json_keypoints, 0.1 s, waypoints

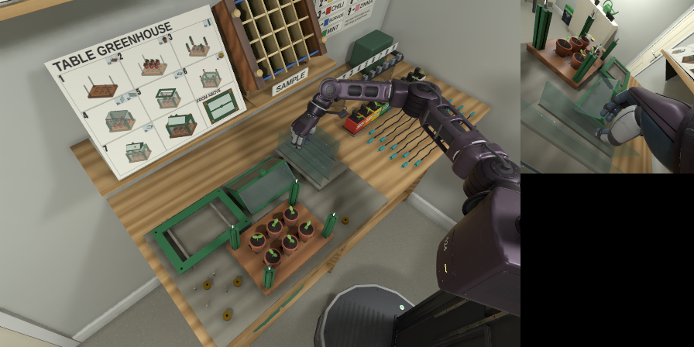R 535 -317 145, 0 0 -100, 50 86 0, 19, tips 13 23 105, 20 56 105, 5 55 105, -8 34 56, -17 33 50. Base. Camera 433 410 926, 20 -57 -80, -94 -35 2
{"arm": {"points": [534.7, -317.6, 264.8, 524.6, -334.4, 144.8, 544.4, -300.4, 144.8], "thumb": [12.7, 23.5, 104.6], "index": [20.0, 55.7, 105.1], "middle": [5.1, 55.1, 105.1], "ring": [-8.4, 33.6, 56.0], "little": [-17.5, 32.7, 50.4]}, "base": [0.0, 0.0, 0.000]}

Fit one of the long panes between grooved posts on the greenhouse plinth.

{"arm": {"points": [536.6, -315.6, 246.2, 529.4, -327.0, 126.2, 543.0, -303.2, 126.3], "thumb": [12.7, 30.7, 104.6], "index": [20.1, 49.6, 105.2], "middle": [5.1, 48.1, 105.2], "ring": [-8.4, 33.6, 56.1], "little": [-17.2, 32.7, 49.4]}, "base": [-0.3, -0.5, 0.000]}
